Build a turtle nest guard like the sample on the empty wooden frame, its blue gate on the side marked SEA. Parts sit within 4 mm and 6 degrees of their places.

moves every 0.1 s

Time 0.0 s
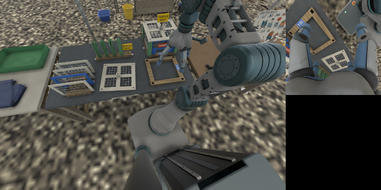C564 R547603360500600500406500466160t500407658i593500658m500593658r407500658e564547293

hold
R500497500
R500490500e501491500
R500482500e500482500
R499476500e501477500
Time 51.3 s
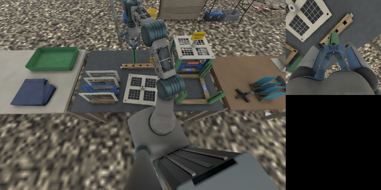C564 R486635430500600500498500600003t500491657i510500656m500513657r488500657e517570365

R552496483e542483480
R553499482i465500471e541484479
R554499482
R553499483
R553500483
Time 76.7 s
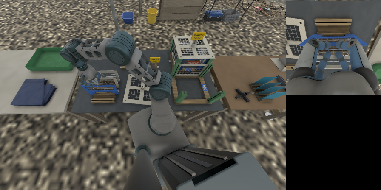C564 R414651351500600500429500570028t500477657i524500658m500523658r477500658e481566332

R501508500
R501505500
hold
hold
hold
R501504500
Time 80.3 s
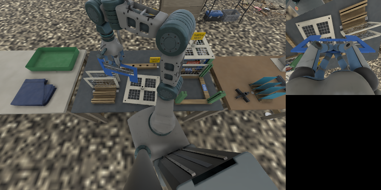C564 R465610360499600500456500590007t500487656i512500656m500513656r487500657e527547325

R557484507500511499500
R557486506500511499500
R558489505500511499500
R558493505499512499500
R558496503500512499500
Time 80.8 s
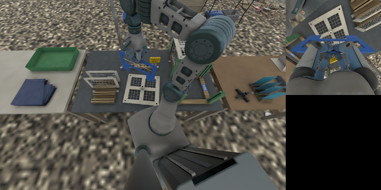C564 R493605362500600500474500597007t500487656i512500656m500513656r487500657e548546315

R559497502500511500500e533501478
R559498502500511500500e529501477
R559499502499512500500
R558500502499512499500
R558499501500511500500
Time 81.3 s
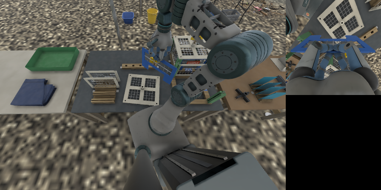C564 R529604363500600500497500600007t500487656i512500656m500513656r487500657e562547301

R559499501500511500500
R558498501500512500500t500523485m499463471
R558499502500512500500
R558498502500511500500
R559497502500511500500
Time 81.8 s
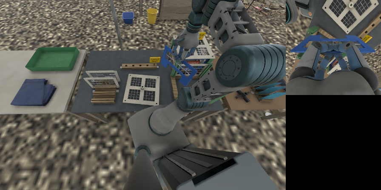C564 R560605364500600500519500598007t500487656i512500656m500513656r487500657e565547292

R558497502500511500500e505498501
R558497502500512499500e507499505
R559497502500512499500
R558498502500511500500
R558499503500511500500
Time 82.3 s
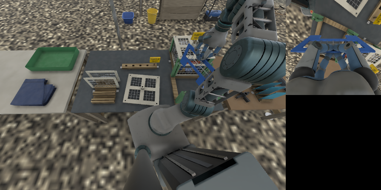C564 R592604364500600499539501592007t500487656i512500656m500513656r487500657e569546295

R559499503501512500500
R558499503501512499500
R558498503501511499500
R559498503500511500500
R559498503500512500500t500523486m499463471r538500469
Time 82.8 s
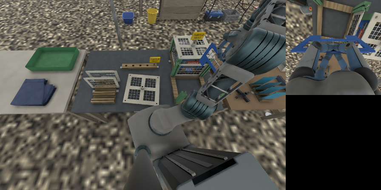C564 R624604364499600499558501581007t500487656i512500656m500513656r487500657e580548307

R558499504501511499500m499463471
R553501504501510499500m499463471e535518520
R546504503500509499500m499463471
R530514502500506499500m499463471
R513522502m499463471
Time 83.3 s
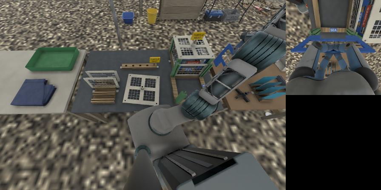C564 R646607365499600499570501572007t500487656i512500656m500513656r487500657e595557317

R502519501m499463471
R500512500m499463471
R500507501m499463471e497498500
R499504501i464500471m498463471e496498503
Rm498463471
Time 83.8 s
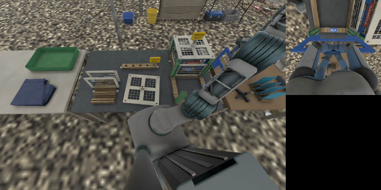C564 R648614365500600500570500571007t500487656i512500656m500513656r487500657e595556316

Rm498463471
Rm498463471
Rm498463471
Rt499522486m498463471
Rm498463471
R500499500500501500500m498463471
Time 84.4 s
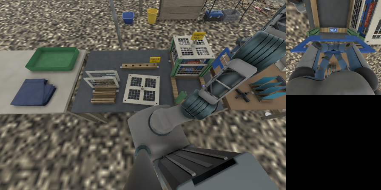C564 R648614365500600500570500571007t500487656i512500656m500513656r487500657e595556316

Rm498463471
R499500500m498463471
R500503499m498463471
R501506498t499522486m498463471
R501508498t499522486m498463471
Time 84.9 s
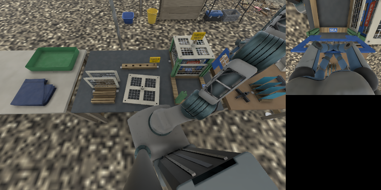C564 R648616365500600500571500571007t500487656i512500656m500513656r487500657e595556316

R500508499t499522486m498463471
R500508500t499522486m498463471
R500510500t499522486m498463471
R500516500t499522486m498463471
R499522500t499522486m498463471
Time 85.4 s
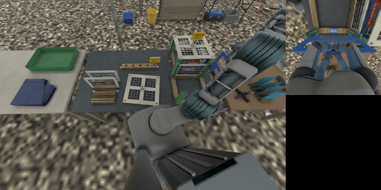C564 R648623365500600500571500571007t500487656i512500656m500513656r487500657e595556316

R499529500t499522486m498463471
R499535499t499522486m498463471
R499538499t499522486m498463471e506505499
R499538500t499522486m498463471e508506501
R500538500t499522486m498463471e507507503
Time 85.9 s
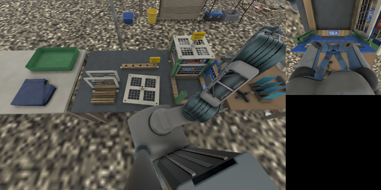C564 R648641365500600500571500571007t500487656i513500656m500513656r487500657e597559316

R499537500t499522486m498463471
R499531500t499522486m498463471
R500523500t499522486m498463471
R499515500t499522486m498463471
R500508500t499522486m498463471
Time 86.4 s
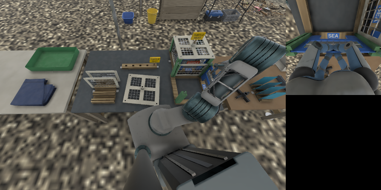C564 R647656365500600500571500571007t500487656i513500656m500513656r487500657e600562319

R500503500t499522486m498463471
Rt499522486m498463471
Rt499522486m498463471
Rt499522486m498463471
Rt499517490i471500479m498471480r531500478
Rt500506497i489500494m499489494r511500494
Rt500499500i501500500m500501500r499500500
Rt500497500i503500500m500503500r497500500
Rt500495500i505500500m500505500r495500500
Rt500491500i509500500m500508500r491500500
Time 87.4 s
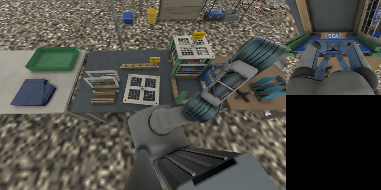C564 R647657365500600500571500571014t500484656i516500657m500517657r484500657e601562319

Rt500491501i509500500m500509500r491500500
Rt500495501m500505500r494500500
Rt500499501i502500500r498500500
Ri500500501m500500501
hold
hold
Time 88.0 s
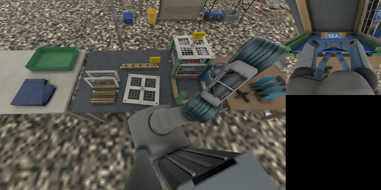C564 R647657365500600500571500571028t500476657i524500658m500524658r476500657e601562319

R499499500
R499492499
R499482500
R495471500500499500500
R487466500500498500500
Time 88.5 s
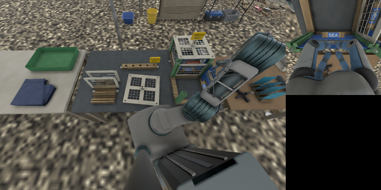C564 R646650365500600500570500571028t500476657i524500658m500524658r476500657e598560317

R470474500500494500500
R452486500500491500500
R441494501500489500500e470484484
R437498501499488500500e472486483
R437500500499487501500e473488485
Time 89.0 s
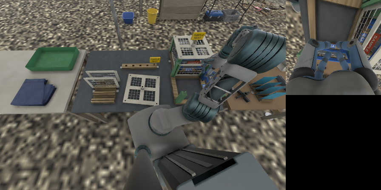C564 R618643365501600500556499583028t500477657i524500658m500524658r476500657e584551309

R436501500500487501500e474490486
R435500501500487501500e476493486
R436500500499488501500
R436500501499488501500
R436500502500487501500
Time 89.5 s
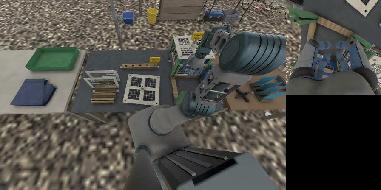C564 R583642366501600500535500594028t500477657i524500658m500524658r476500657e571547302

R436500501500487501500
R436500500500488501500
R436500501499488501500
R436500501499487501500
R437500501500487501500
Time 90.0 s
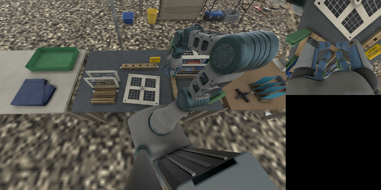C564 R549643366501600500512500599028t500477657i524500658m500524658r476500657e564546302

R437500500500488501500
R436500500500488501500
R436500501500487501500
R437500501500487500500
R437500500500488500500
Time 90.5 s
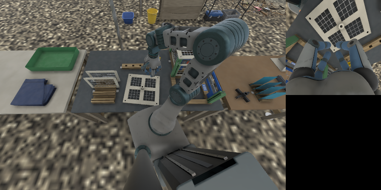C564 R515643367501600500488500599028t500477657i524500658m500524658r476500657e554546313

R436500500500488501500
R436500500500488501500
R437500501500487501500
R437500501500487501500e462508523
R437500501500488501500
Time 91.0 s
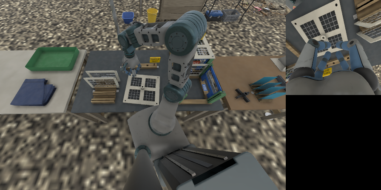C564 R483643367501600500467500595028t500477657i524500658m500524658r476500657e535548326

R438500500500488501500
R436500501500488501500
R436500500500488500500
R437500500501487501500
R437500501501487501500
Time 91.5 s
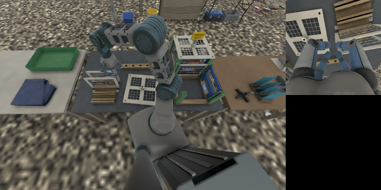C564 R445643368500600500445501583028t500477657i524500658m500524658r476500657e509554335

R437500501500488501500
R438500501500488501500
R444502500501489501500
R453505500501491501500
R471514500501494501500
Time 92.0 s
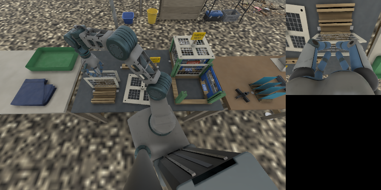C564 R418643368500600499430501572028t500477657i524500658m500524658r476500657e482565339

R487522501
R497519501
R500513500500500500500
R501508500
R501505500
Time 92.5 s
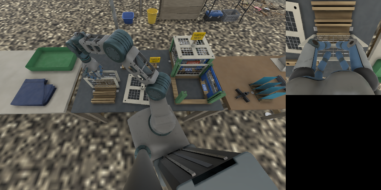C564 R414652368500600500428501570028t500477657i524500658m500524658r476500657e478568340

hold
R500500500
hold
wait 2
R500505500
R500510500e501505501
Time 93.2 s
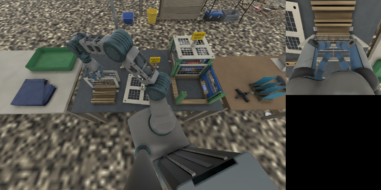C564 R414653368500600500429500570028t500477657i524500658m500524658r476500657e477569340

R500513501e500507502
R501514501t500505500i494500500m500494500r504500500
R500513500
R500509500t500505500i494500500m500494500
R500505501t500505500i494500500m500494500r504500501
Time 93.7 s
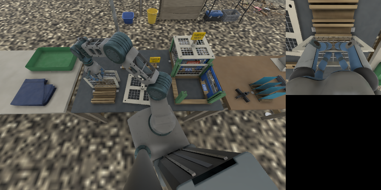C564 R414660368500600500429500570018t500481657i519500658m500519658r479500657e477571341

Rt500505500i494500500m500494500r504500501
R500500500t500505500i494500500m500494500r505500500
Rt500500499i499500499m500500499r506500499
Rt500499500r506500500
Rt500507497i488500494m500488494r509500496
Rt500518491i472500484m500472484r523500486
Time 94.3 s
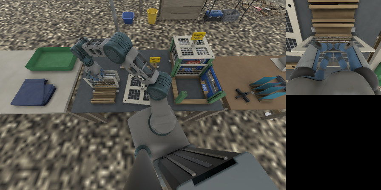C564 R414660368500600500429500570012t500484658i516500658m500515658r485500658e477571341

Rt500527483i460500471m500461472r535500473
R500498500t500527482i459500468m500460469r538500470
R500490500r537500470
R500481500r536500471
R500469500
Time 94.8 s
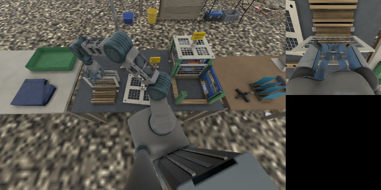C564 R414657368500600500429500570006t500487656i513500657m500513657r487500657e477570340

R501459500
R506455500500501500500
R513457500500503500500
R525461500500507500500
R538465499500511500500
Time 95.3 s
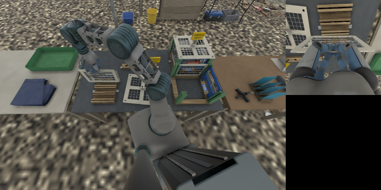C564 R418637368500600500431500572006t500487656i513500657m500513657r487500657e486561338

R548471499500513500500
R554476499500515499500
R557479499499516499500
R557479499499516499500
R557479500499516499500
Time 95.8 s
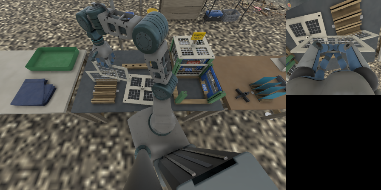C564 R448621368500600500455500589006t500487656i513500657m500513657r487500657e511551332

R556480500500516500500
R557481499500516500500m501461470
R558481499499516499500e546495485
R558483500499516499500m501461470
R558485500499516499500m501461470
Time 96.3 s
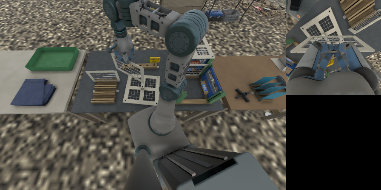C564 R479611367499600500483500599006t500487656i513500657m500513657r487500657e536546323

R558487499500517499500m501461470
R558488499500517499500m502461470r536500470
R560490499499517500500m502461470
R560492500499516500500m502461470
R559493500500516499500m502461470
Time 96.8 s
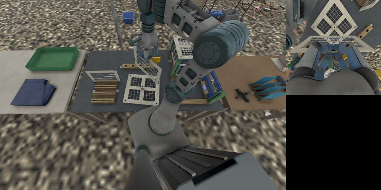C564 R508606367499600500512500599006t500487656i513500657m500513657r487500657e555546309

R559494499500517499500m502461470
R559496499500517499500m502461470
R560498500500517500500t501525483m502461470
R559499500499517500500t501525483m502461470e510499484
R559499500499517500500t501525483m502461470e508499488
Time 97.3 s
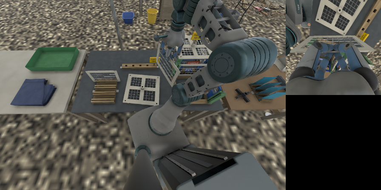C564 R540604366500600500542500591006t500487656i513500657m500513657r487500657e562547297

R560499500500516500500t501525483m502461470e505499491
R559500500500516500500t501525483m502461470e504499494
R554500500500515500500t501525483m502461470
R548503500500514500500t501525483m502461470
R531512501501509500500t501525483m502461470
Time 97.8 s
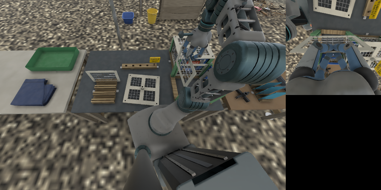C564 R573605365500600499569501573006t500487656i513500657m500513657r487500657e564546294

R514521501501504500500t501525483m502461470
R504520501500501499500t501525483m503461470
R500513501t501525483m503462470
R499507501t501525483m503462470
R499504500t501525483i460500468m503461470
